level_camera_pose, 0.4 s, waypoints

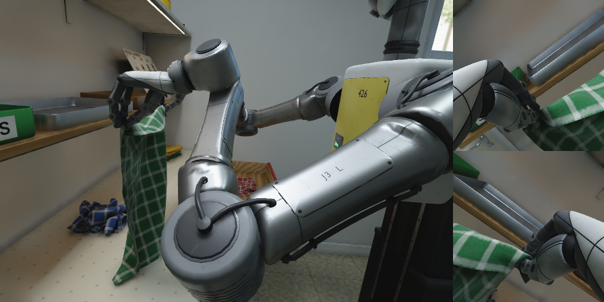R -199 95 805, -47 88 1, -88 -47 2, 0, tips 18 46 133, 25 57 136, 6 56 135, -11 51 131. L -213 95 539, -47 88 4, 88 48 -8, 0, tips 18 -45 134, 26 -57 136, 7 -56 136, -11 -51 131. Base. Camera 1313, 2 26 97, 100 -7 0
R450524451453588501412453502000t500500500i500500500m500500500r500500500 L447524385453588504588548492000t500500500i500500500m500500500r500500500 B500500500

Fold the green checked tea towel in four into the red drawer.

Rt504533483i495477489m500490495 L447524384t501491497i499506497m500503499 B498494500
